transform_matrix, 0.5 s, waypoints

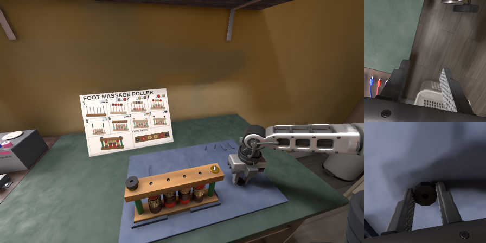R 297 -393 761, 0 0 -100, -42 -91 0, 30. L 289 281 1016, 0 0 -100, -98 20 0, 44. Base. Camera 119 -43 1217, 76 -41 -51, -48 -88 0
right matrix: 0.906 -0.424 -0.005 0.297 -0.424 -0.906 0.001 -0.393 -0.005 0.001 -1.000 0.761; gripper: 0.030
left matrix: -0.204 -0.979 0.000 0.289 -0.979 0.204 -0.002 0.281 0.002 -0.001 -1.000 1.016; gripper: 0.044
base: 0.000 0.000 0.000

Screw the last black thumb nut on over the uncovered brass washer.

right matrix: 0.902 -0.432 -0.002 0.298 -0.432 -0.902 0.001 -0.383 -0.002 0.000 -1.000 0.800; gripper: 0.022
left matrix: -0.204 -0.979 0.000 0.299 -0.979 0.204 -0.002 0.244 0.002 -0.001 -1.000 1.010
